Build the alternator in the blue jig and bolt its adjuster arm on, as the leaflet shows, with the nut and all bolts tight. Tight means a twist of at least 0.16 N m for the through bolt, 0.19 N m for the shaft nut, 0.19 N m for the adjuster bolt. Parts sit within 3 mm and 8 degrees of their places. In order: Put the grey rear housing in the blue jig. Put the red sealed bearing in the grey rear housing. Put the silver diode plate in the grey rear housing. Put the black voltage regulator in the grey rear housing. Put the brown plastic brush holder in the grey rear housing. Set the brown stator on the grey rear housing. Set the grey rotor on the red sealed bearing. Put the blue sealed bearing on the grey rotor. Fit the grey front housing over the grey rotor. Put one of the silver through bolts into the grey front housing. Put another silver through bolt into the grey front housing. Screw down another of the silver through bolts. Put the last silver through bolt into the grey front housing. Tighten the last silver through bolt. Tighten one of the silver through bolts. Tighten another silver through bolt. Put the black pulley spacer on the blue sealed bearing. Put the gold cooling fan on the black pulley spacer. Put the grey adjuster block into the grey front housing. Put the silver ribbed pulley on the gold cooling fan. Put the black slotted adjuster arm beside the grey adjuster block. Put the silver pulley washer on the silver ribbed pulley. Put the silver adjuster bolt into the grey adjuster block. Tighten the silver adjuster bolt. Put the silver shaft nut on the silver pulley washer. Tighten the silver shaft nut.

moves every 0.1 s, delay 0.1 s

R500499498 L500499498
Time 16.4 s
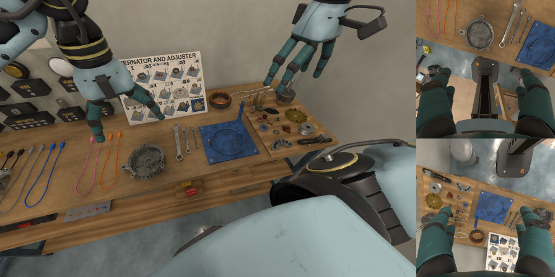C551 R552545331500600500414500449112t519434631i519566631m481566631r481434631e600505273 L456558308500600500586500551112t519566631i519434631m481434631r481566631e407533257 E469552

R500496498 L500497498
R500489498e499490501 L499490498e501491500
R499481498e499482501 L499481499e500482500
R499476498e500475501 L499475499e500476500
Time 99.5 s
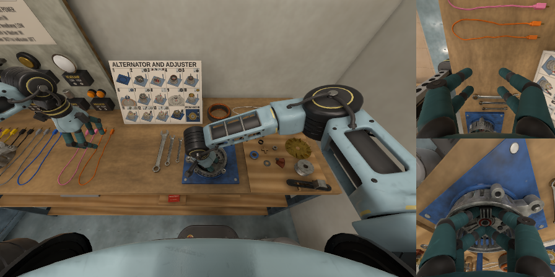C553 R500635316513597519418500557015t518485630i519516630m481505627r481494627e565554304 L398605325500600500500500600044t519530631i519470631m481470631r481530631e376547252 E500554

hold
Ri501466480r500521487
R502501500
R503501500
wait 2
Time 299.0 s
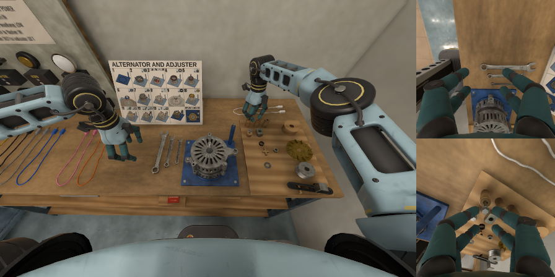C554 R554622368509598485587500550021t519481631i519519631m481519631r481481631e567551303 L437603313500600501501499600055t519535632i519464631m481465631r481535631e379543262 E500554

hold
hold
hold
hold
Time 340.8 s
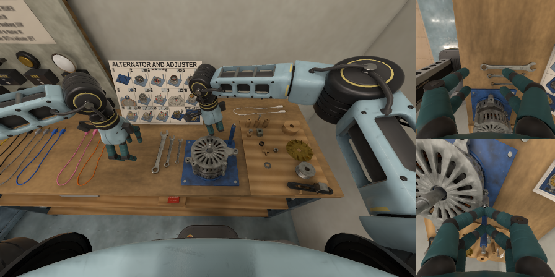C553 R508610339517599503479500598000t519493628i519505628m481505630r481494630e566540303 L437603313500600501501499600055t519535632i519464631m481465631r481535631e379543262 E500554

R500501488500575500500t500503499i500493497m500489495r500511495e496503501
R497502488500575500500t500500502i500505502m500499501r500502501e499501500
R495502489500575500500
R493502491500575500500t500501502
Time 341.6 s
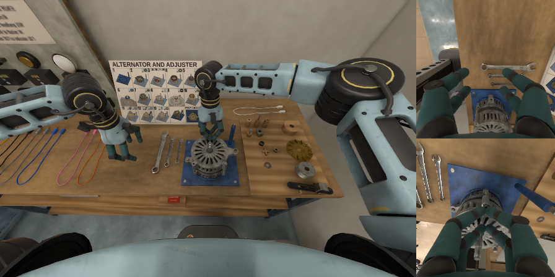C553 R504610333501599484600500508000t518493631i519508630m481507632r481493632e567541303 L437603313500600501501499600055t519535632i519464631m481465631r481535631e379543262 E500554

R492502503499576501500t500510495i500485493m500481490r500519490e509492498
R492502504499575501500i500486494
R493502506499575501500
R495502508499575501500
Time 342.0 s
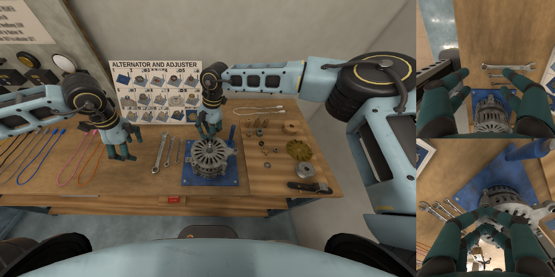C553 R500610335488599488571500430000t518494630i519506629m481505631r481495632e570538302 L437603313500600501501499600055t519535632i519464631m481465631r481535631e379543263 E500554

R497502509500575501500
R499502509500575501500
R501502510500575501500
R504502509500575501500e490477495
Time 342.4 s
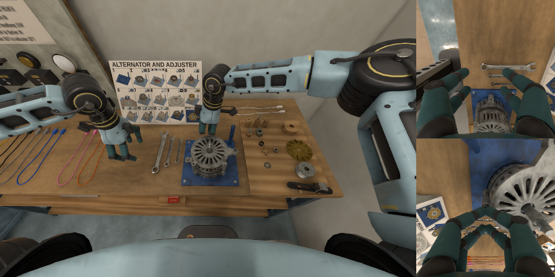C553 R499610339483599503483500401000t518494630i519506629m481505631r481495632e571532300 L437603313500600501501499600055t519535632i519464631m481465631r481535631e379543263 E500554

R506502508500576501500e485476494
R508502507500575501500e481475493
R509502505500575501500e478479494
R510502503500567500500e478482494
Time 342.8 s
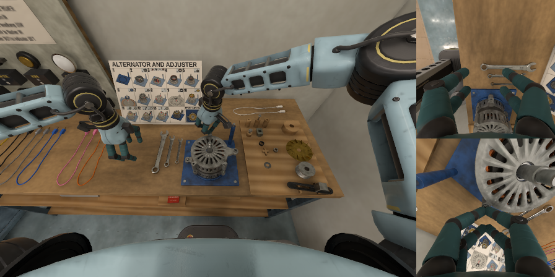C553 R501610342490599514421500439000t518494630i519506629m481505631r481495632e568525299 L437603313500600501501499600055t519535632i519464631m481465631r481535631e379543262 E500554

R508502501500554500500e481488496
R506502499501537500500
hold
R502502498501509500500
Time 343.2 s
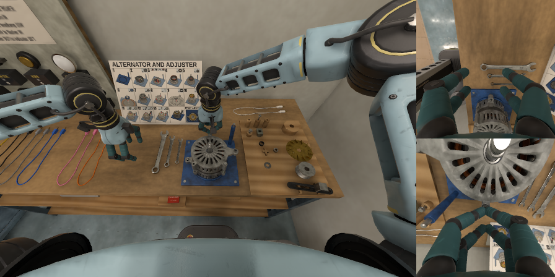C553 R503610342499598517400500493000t518494630i519506629m481505631r481495632e562520297 L437603313500600501501499600055t519535632i519464631m481465631r481535631e379543262 E500554

R502502498500503500500
hold
hold
Ri500488494m500482491
Rt501504498i500493497m500488494r500511494
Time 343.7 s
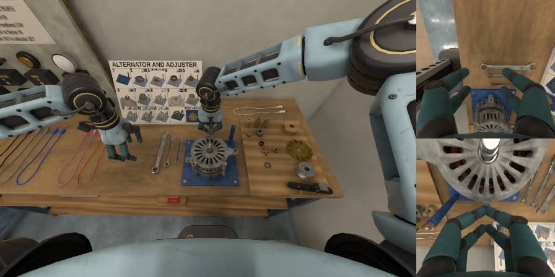C553 R503610342500598517400500498000t518494630i519506629m481505631r481495632e561520296 L437603313500600501501499600055t519535632i519464631m481465631r481535631e379543262 E500554

Rt501497500i500502500m500500498r500500498
Rt501491501i500509501m500509499r500491499
Ri500509502m500509500r500491500
Rt500491501i500509501
Rt500496500i500506501
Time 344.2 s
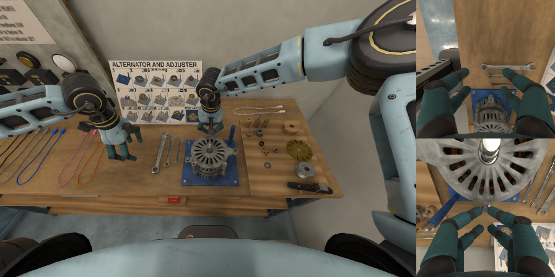C553 R503611342500599517400500498009t519487631i519512630m481512631r481488631e561520297 L437603313500600501501499600055t519535632i519464631m481465631r481535631e379543262 E500554

Rt500499500i500502500m500502500
R501499499500498500500r500499500
R500498499500492500500
R498498499500483500500
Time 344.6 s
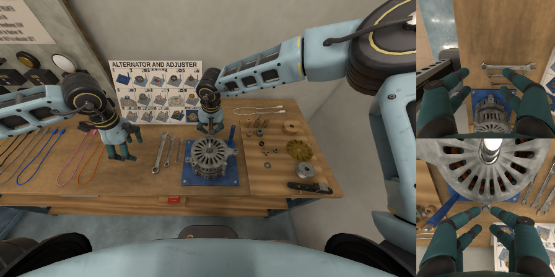C553 R503611342500598517400500497015t519484631i519516631m481515631r481485631e561520297 L437603313500600501501499600055t519535632i519464631m481465631r481535631e379543262 E500554

R496498499500466500500
R494499498500451500500
R493499496500438501500
R493499493500431501500
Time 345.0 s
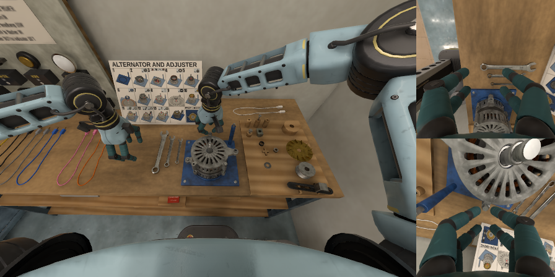C553 R501610342493599515409500458015t519485631i519516631m481515631r481485631e564522297 L437603313500600501501499600055t519535632i519464631m481465631r481535631e379543262 E500554

R494499491501427501500
R496499490501425501500
R498500490501425501500
R500500489500425500500
